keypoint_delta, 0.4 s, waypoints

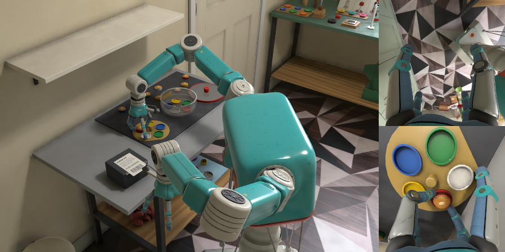R -220 1053 1496, 0 100 1, -93 0 -37, 37, tips 0 -25 123, 81 0 119, 0 26 123, -81 0 119. L -69 936 897, -1 100 0, -8 0 100, 126, tips 0 73 123, 73 0 123, 0 -73 123, -73 0 123. Base. Camera 1081, 0 57 82, 100 0 0

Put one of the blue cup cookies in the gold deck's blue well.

R490477517509500498493500498t500496500i513500490m500503500r488500491 L500500500500500500500500500 B500500500
